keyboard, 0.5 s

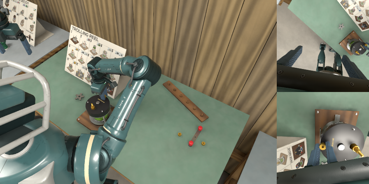R -200 845 690, 1 100 1, -35 1 -94, 17. L -536 575 724, 0 100 -1, 99 0 -11, 110. Base. Camera 990, -2 77 64, 100 3 0

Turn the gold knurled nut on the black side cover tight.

R> z11
